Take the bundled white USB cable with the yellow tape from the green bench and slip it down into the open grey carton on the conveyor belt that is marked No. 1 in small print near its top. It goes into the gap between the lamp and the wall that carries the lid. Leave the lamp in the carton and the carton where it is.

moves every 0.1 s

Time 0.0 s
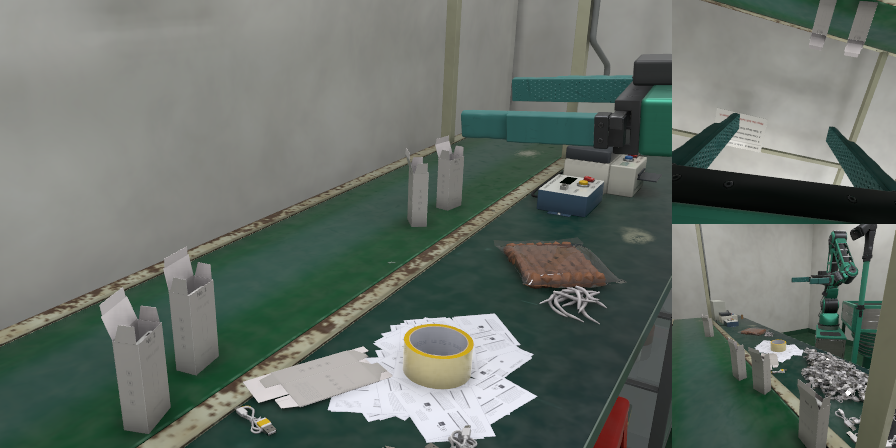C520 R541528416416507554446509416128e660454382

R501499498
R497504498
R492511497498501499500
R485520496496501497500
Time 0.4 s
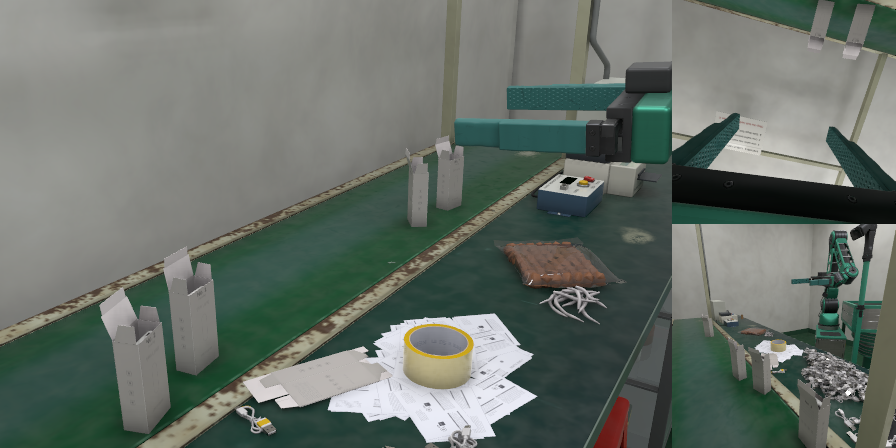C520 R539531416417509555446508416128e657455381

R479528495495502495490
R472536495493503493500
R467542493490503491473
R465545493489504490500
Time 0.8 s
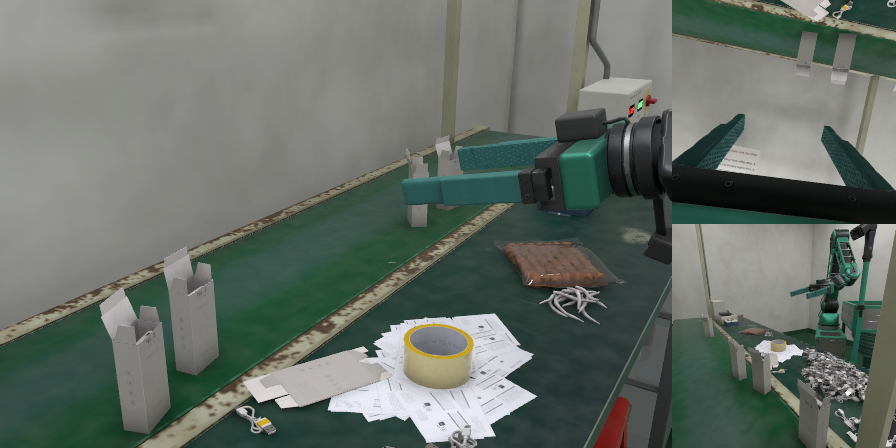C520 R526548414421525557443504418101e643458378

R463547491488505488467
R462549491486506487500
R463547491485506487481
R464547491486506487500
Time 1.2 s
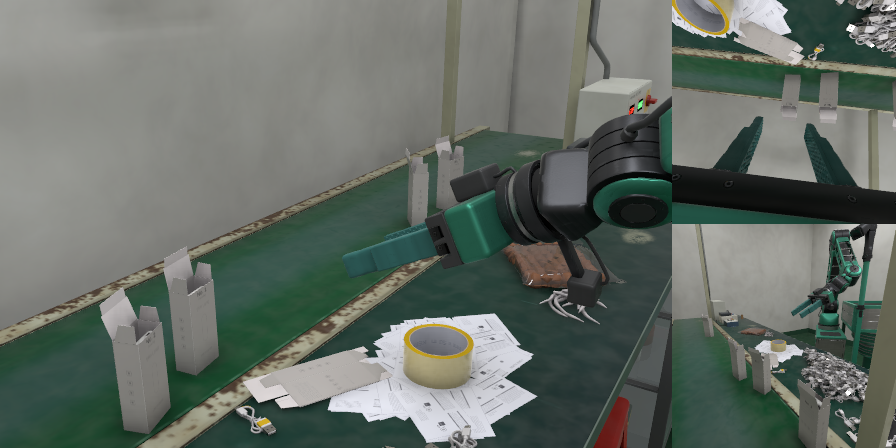C520 R509569411434550556435499424061e626464376

R466547491486506487486
R466548492486507487500e453525515
R468549493486508487500
R472547495487507488500
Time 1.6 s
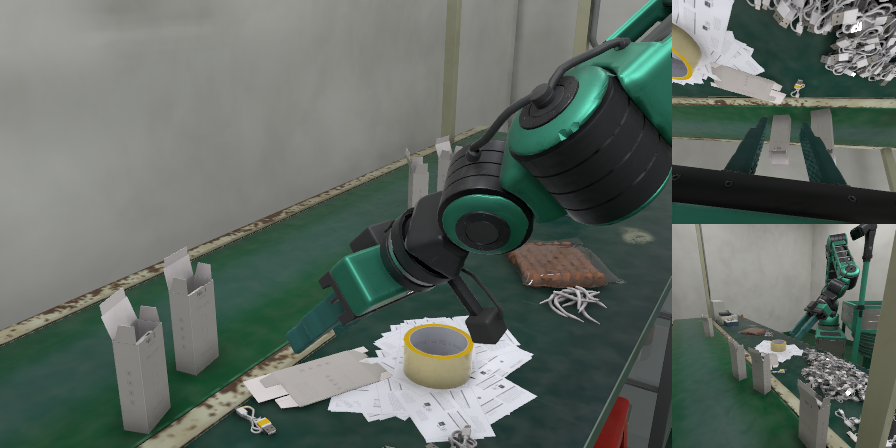C520 R495591408453572550426498433047e606475378

R476543496489506489500
R482538499492505492500
R487534500494504494500
R492525501496502496500
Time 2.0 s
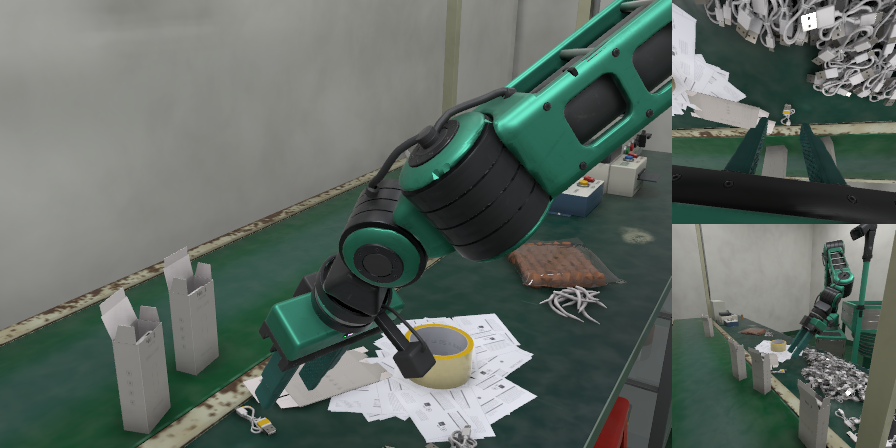C520 R488607408465583545421500438047e592487380

R495518502
R497510501
hold
R500500499
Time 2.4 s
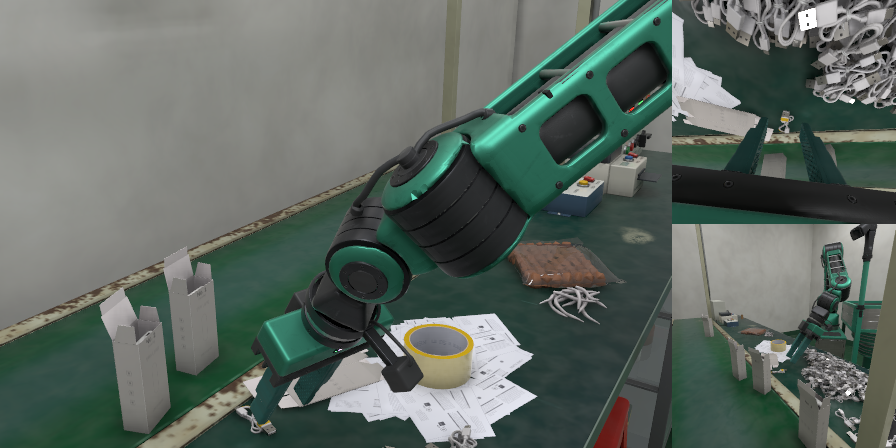C520 R486611409466583544421500438047e588491381

hold
hold
hold
hold
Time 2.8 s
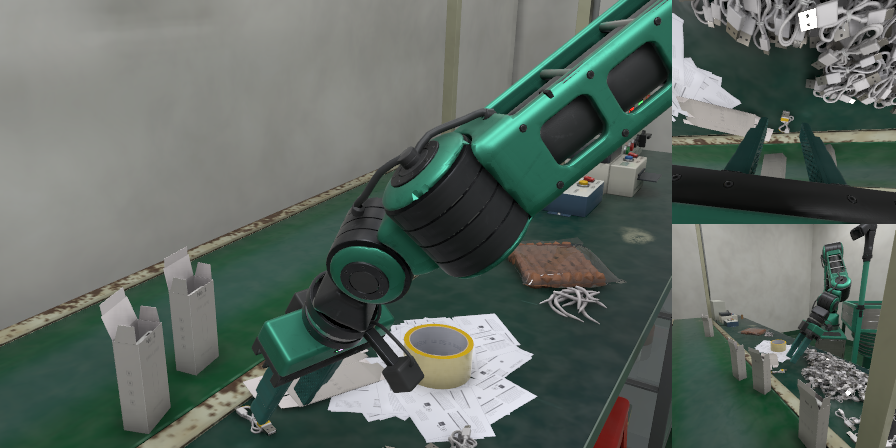C520 R487611409466583544421500438047e588490381

R500499498
hold
hold
R500499500500500500497
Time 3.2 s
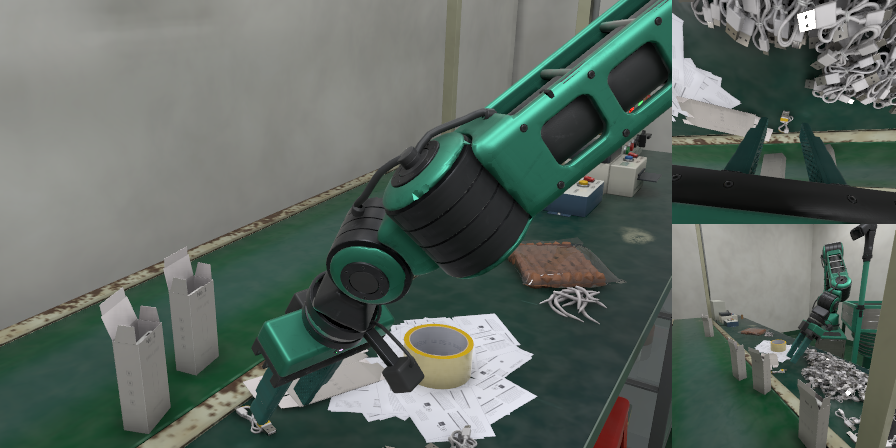C520 R487611409466583544421500438047e588490381

R498502502500501500500
R495506505
R493511507500501500500
R492514508500501500500
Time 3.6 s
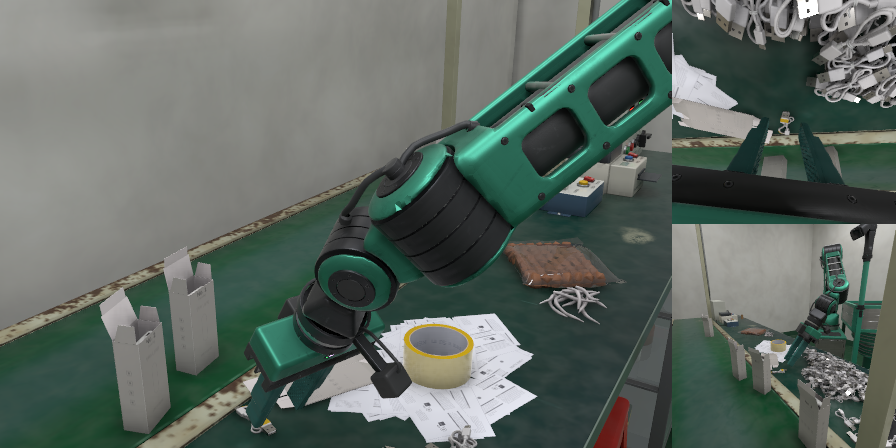C520 R484614411467583544420500440044e586493382

R493516508501501500496
R495514506
R497511503500501501496
R498508502
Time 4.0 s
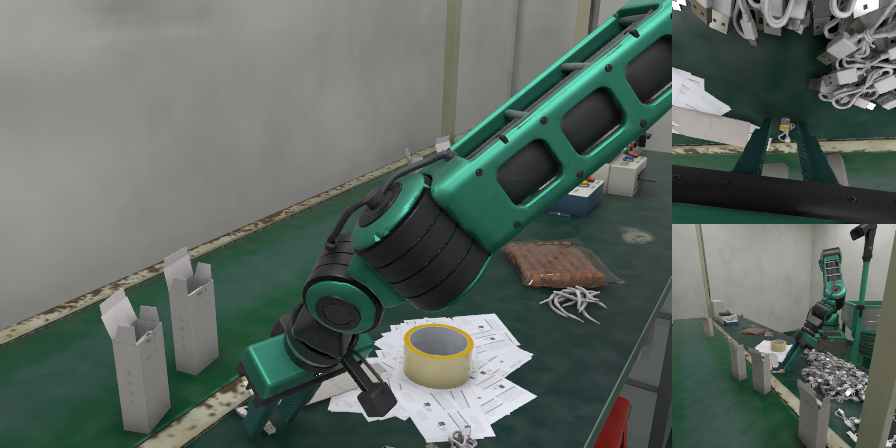C520 R482620414467583545419500441036e582498382

R499504500500500500496
hold
R500499499500500500496
hold
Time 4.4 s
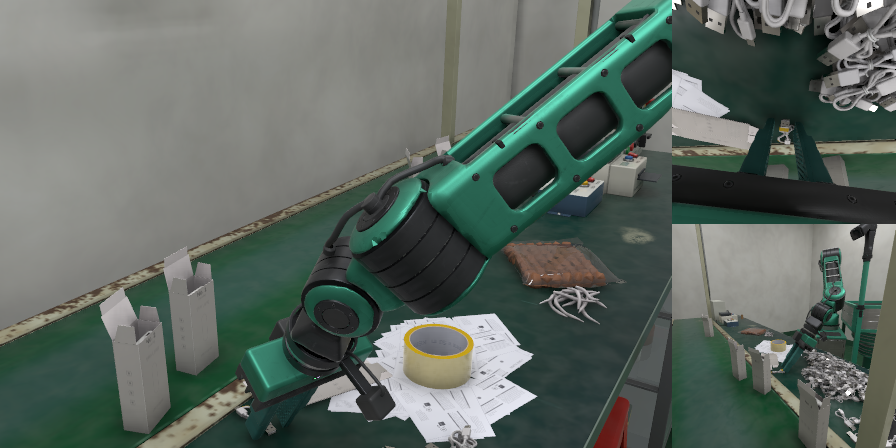C520 R482621414467583545419500441028e582498383

R500499499500500500496
hold
R500499499500500500496
hold
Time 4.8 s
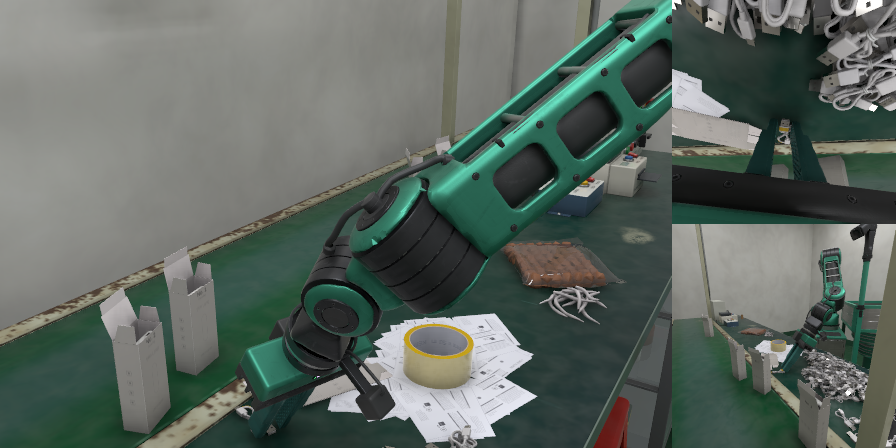C520 R482621414467583545419500441020e582498383

R500500499500500500496
hold
R501499499500500500496
hold
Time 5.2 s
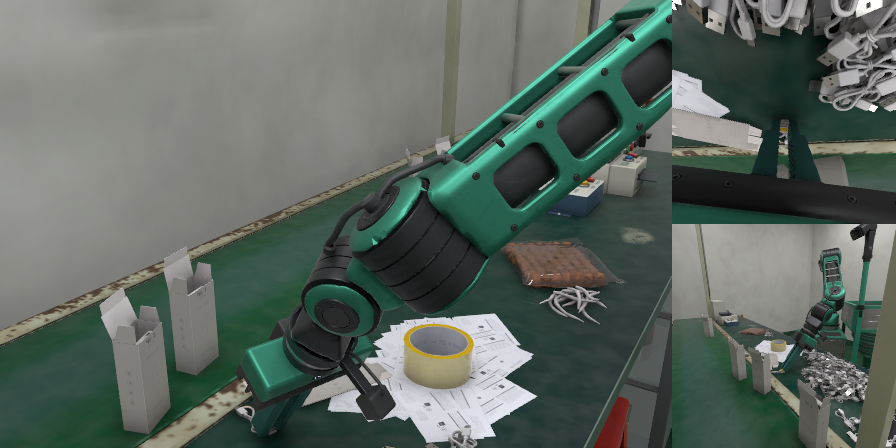C520 R482621414467583545419500441012e582498383

R500499499500500500497
hold
R500500499500500500497
hold
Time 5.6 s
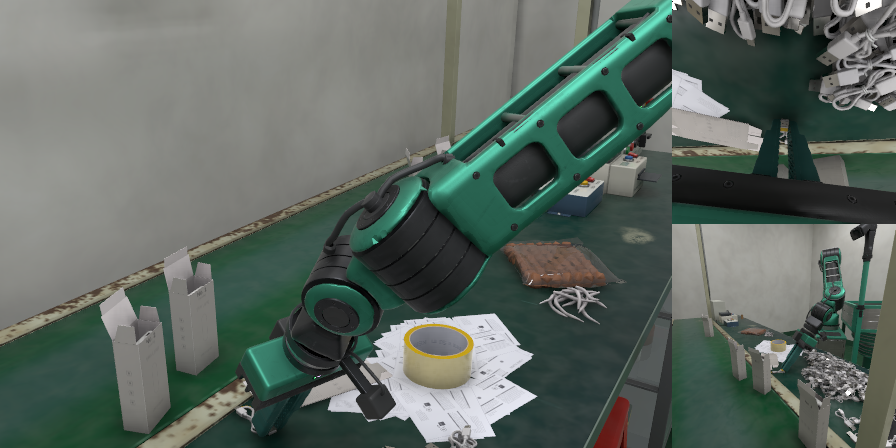C520 R482621414467583545419500441011e582498383

hold
R500490499
R500479500500501501500
R500468501498506505500
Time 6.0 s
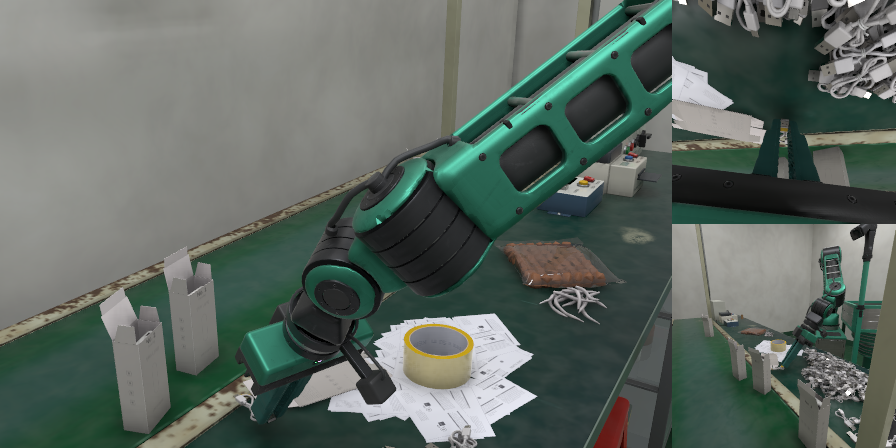C520 R482615414467583545418498442011e583496383

R500461503495511509500
R499457505492516514500
R499459507490520516500e516482523
R498463508489521517500
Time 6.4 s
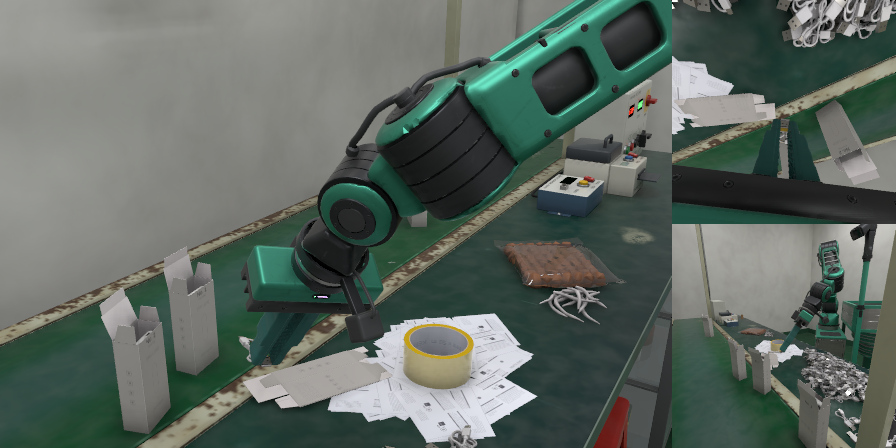C520 R482597417460581544410474467011e591487387

R497466510488521518500
R497469509488521518500
R497473510488521517500
R497476510487520517500
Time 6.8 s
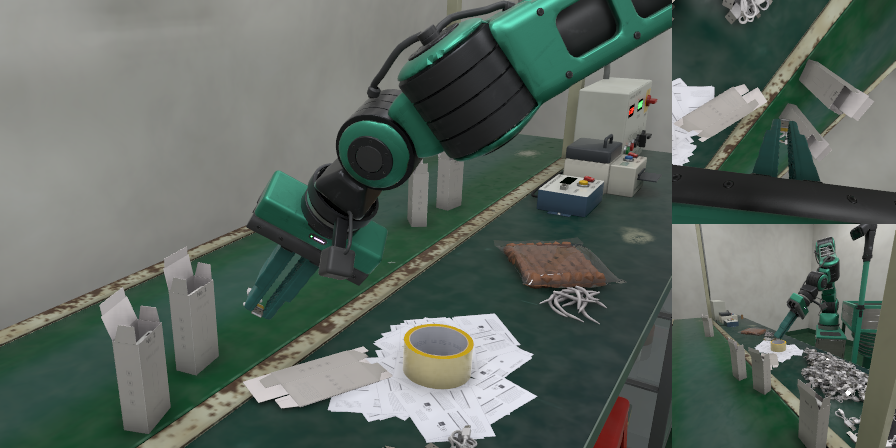C520 R480585422453577543415447503011e598481393

R497477510486520518500
R496479511485520518500
R495481511484519517500
R495483512484519517500
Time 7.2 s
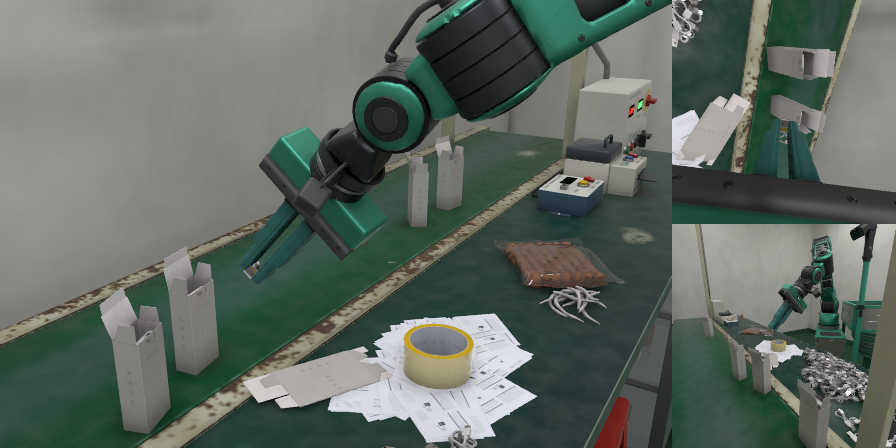C520 R478576427445573541439432540011e604477399

R495483511483519518500
R494485511483518518500
R494487513483518516500
R492489512481518516500
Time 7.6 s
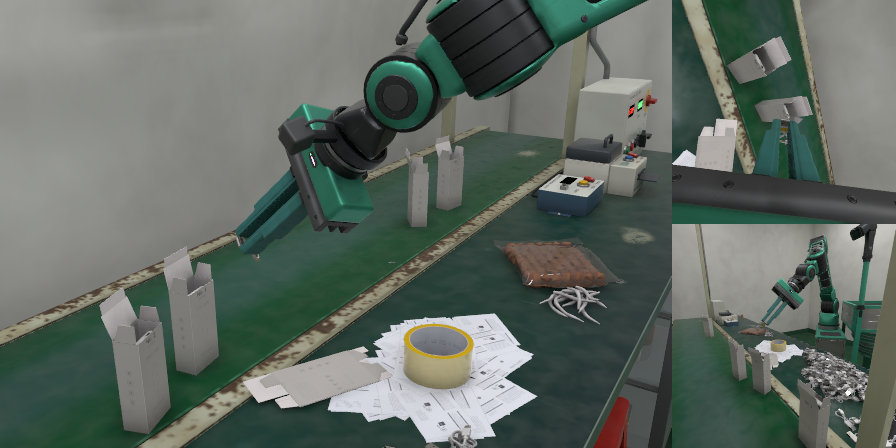C520 R476570433438568539473435571011e608475405

R491489512481517517500
R490491514481517517500
R489492513481516516500
R487494515480516516500
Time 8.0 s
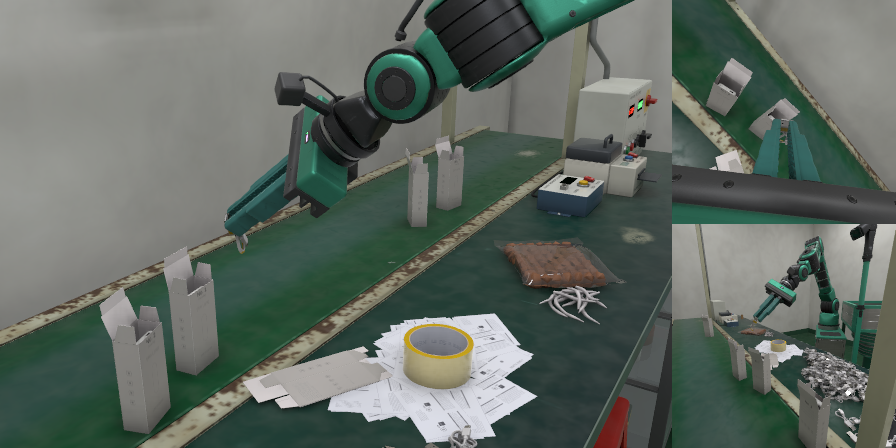C520 R470566440430562536512461591011e609476413

R484496514479515516500
R482500516479515515500
R481501515481513514500
R480504514484510512500
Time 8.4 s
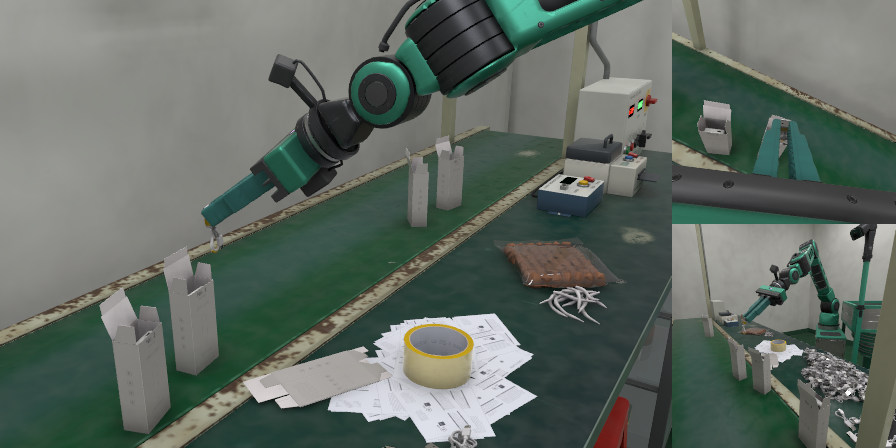C520 R462567447425557533536493593011e606481421

R479506511488508509500e485522526
R482507509494504505500
R485506506
R492503503
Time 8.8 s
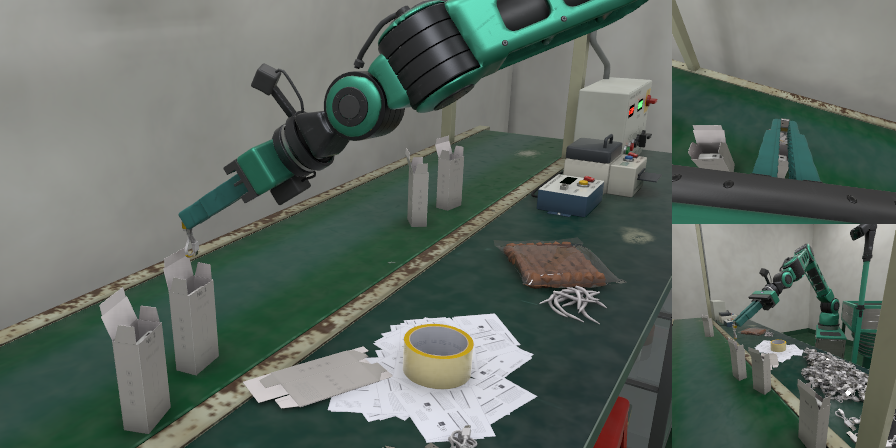C520 R455570451424556533539500592011e601486424

hold
R500499498500500500500
hold
hold
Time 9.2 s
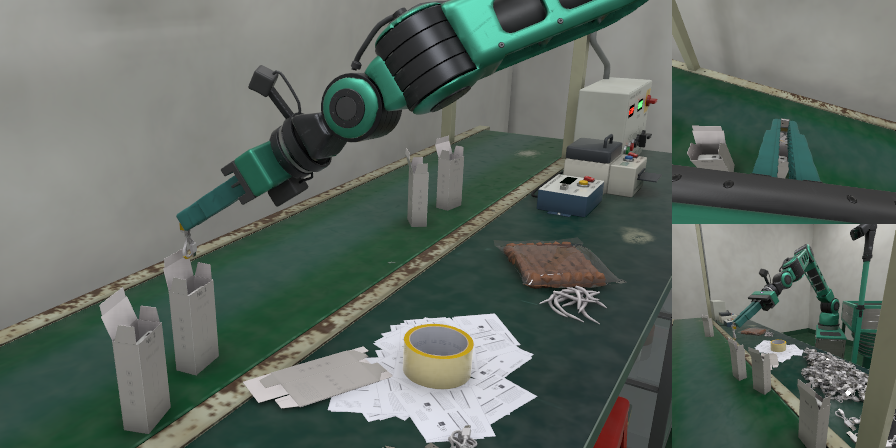C520 R455570451424556532539500592011e601487425

R499503500500501500500
R497507500
R497513500500501500500
R498517499
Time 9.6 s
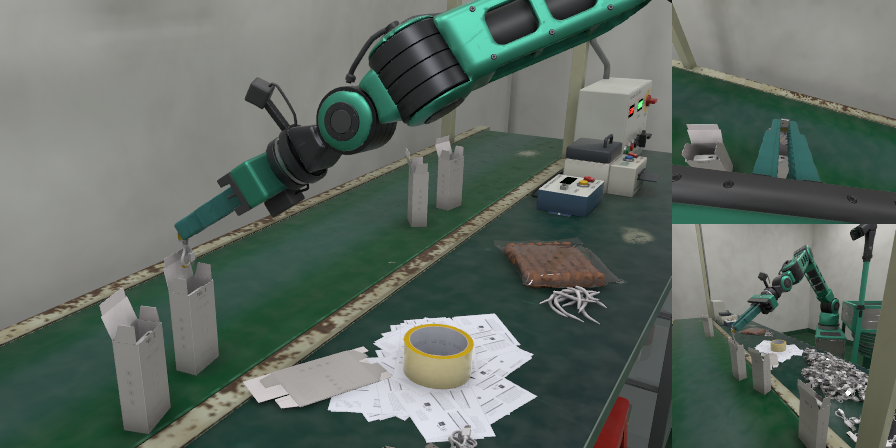C520 R454574451424556533541501591011e599489425

R499519499
R500520499
R500520499
R500519499
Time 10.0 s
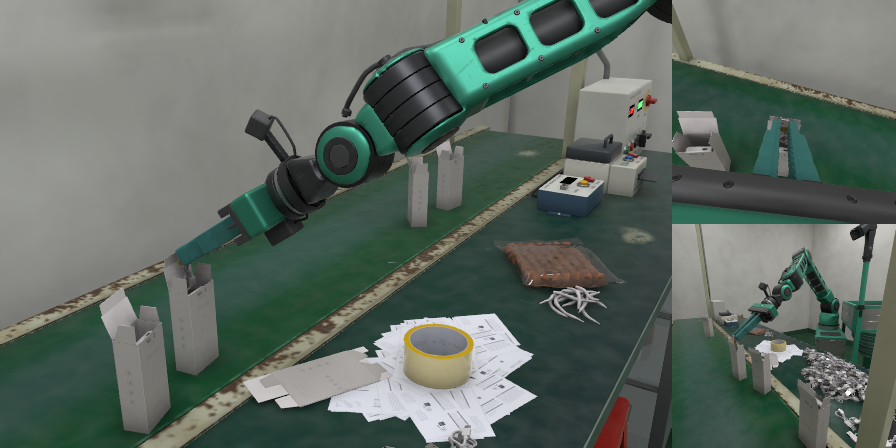C520 R454583451424556533541500591011e596492426

R501519499
R501516499
R500512499
R500509499
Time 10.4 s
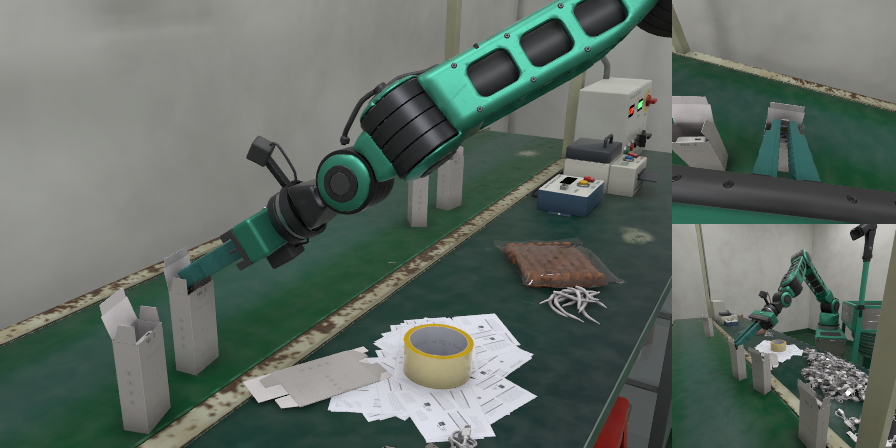C520 R454590451424556534541500591011e593495427

R500503499
hold
hold
R500499499500501500509
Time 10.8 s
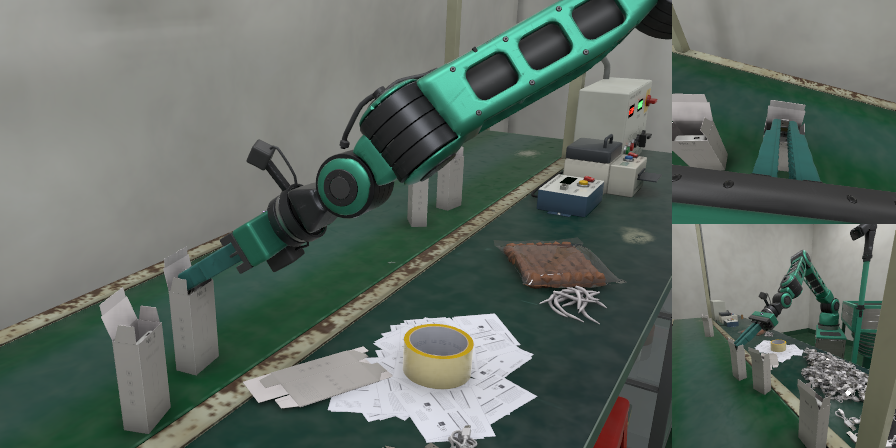C520 R454591451424556534541500591011e593496427

hold
hold
R501499499
R502495498
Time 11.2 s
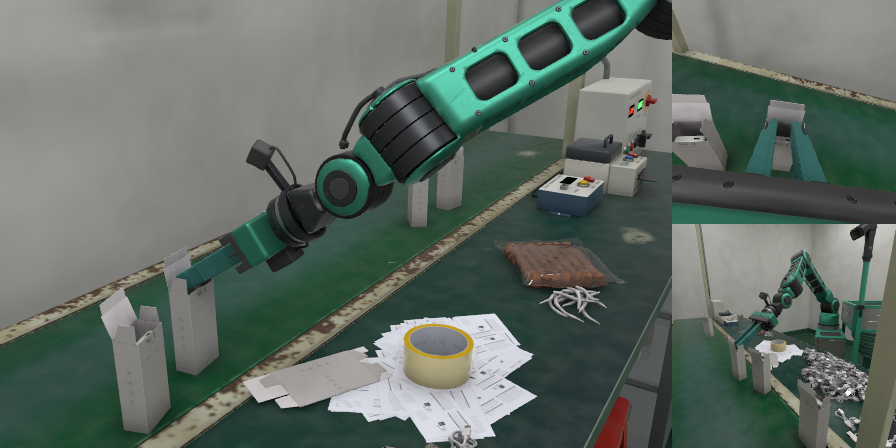C520 R454591451424556534541501591020e592496427

R504489497
R507479496
R510470495
R512463494501500500523
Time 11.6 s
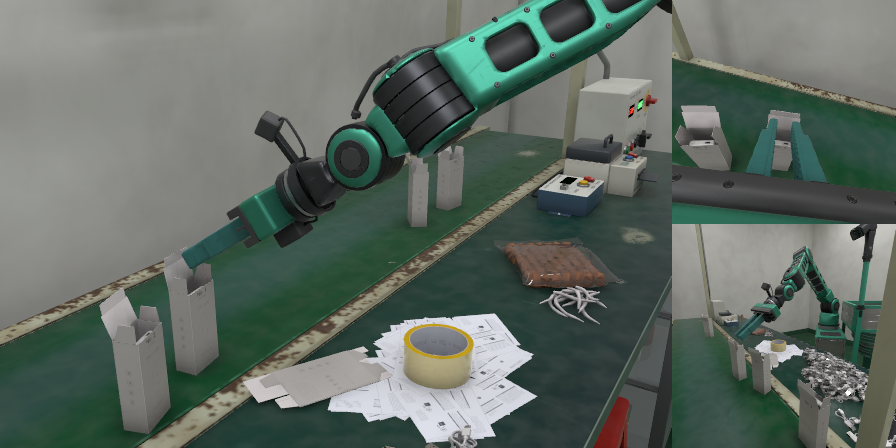C520 R458578449424555534541500591020e599488424

R513460493
R512460493500500499540
R510463494500500499540
R508471495500500500540
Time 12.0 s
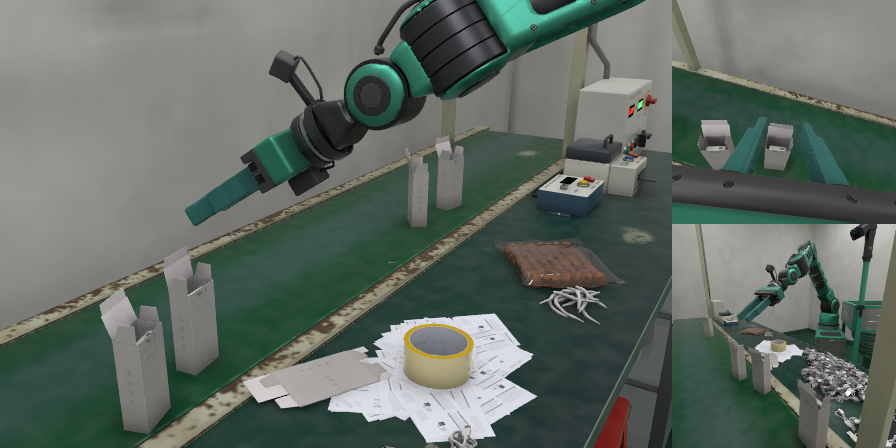C520 R462564447424556534541500591060e606481421

R506479496500500500520
R504487497
R501494498
R500498499
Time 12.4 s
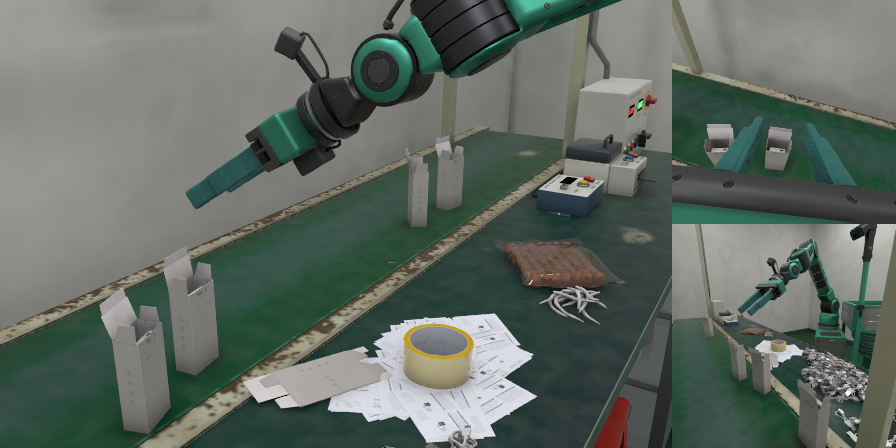C520 R463559447424556534541500591060e609478420

hold
hold
hold
hold
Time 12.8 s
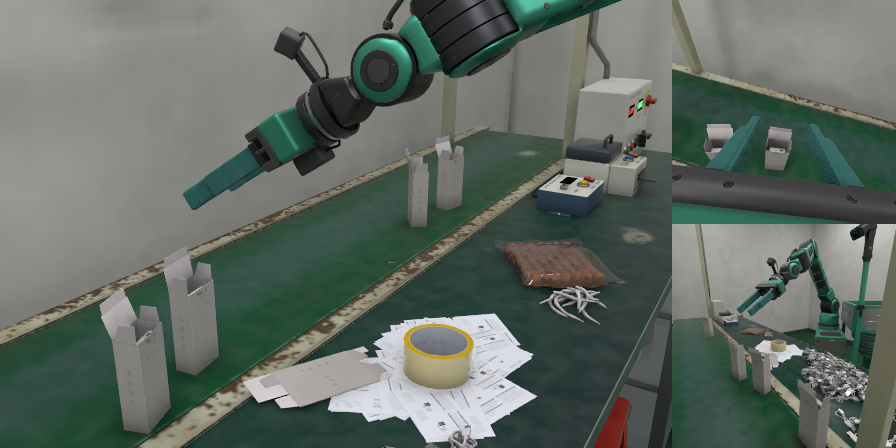C520 R463559447424556534541500591070e609478420

hold
hold
hold
hold
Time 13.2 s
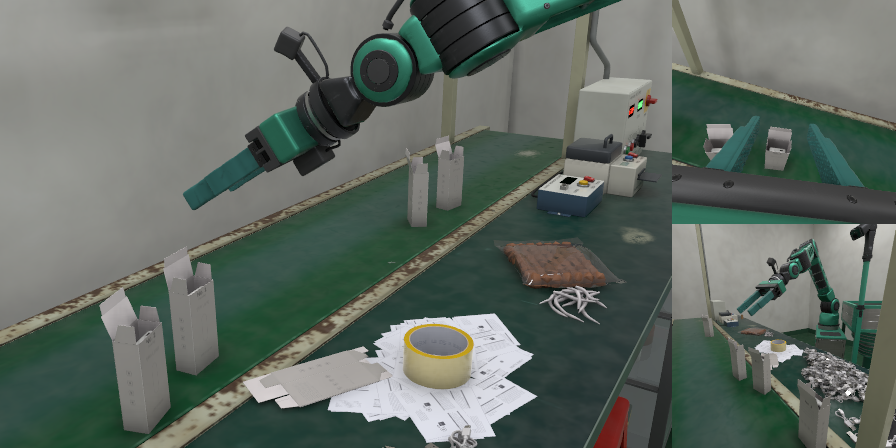C520 R463559447424556534541500591070e609478420

hold
hold
hold
hold
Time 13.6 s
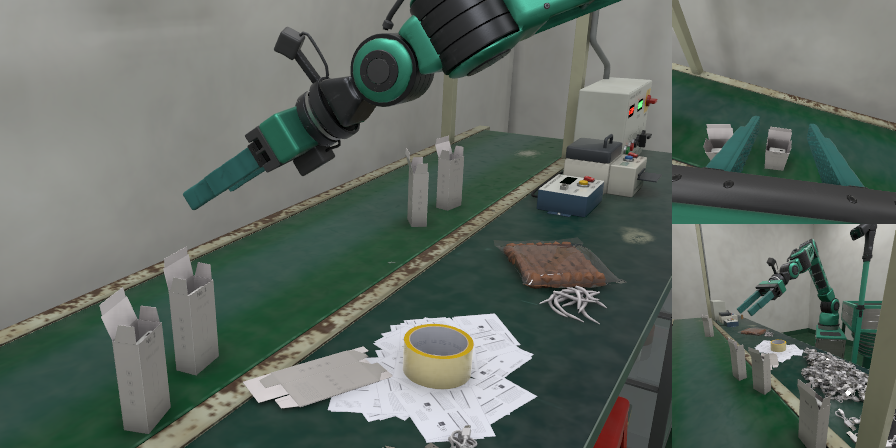C520 R463559447424556534541500591070e609478420

hold
hold
hold
hold
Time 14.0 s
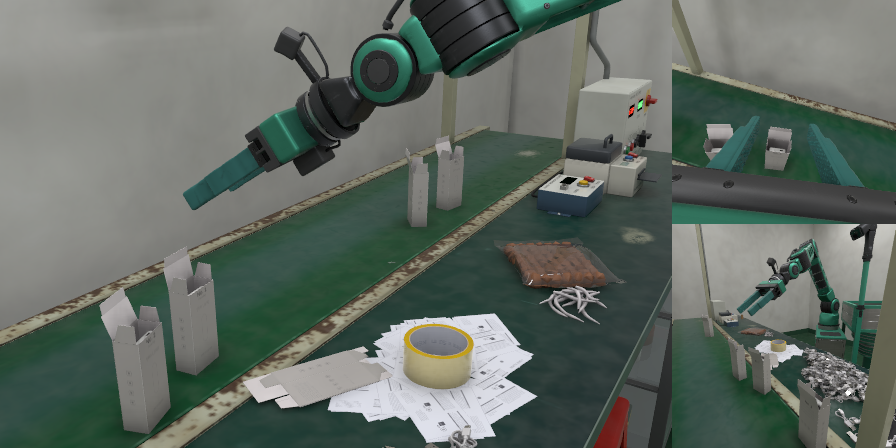C520 R463559447424556534541500591070e609478420

done
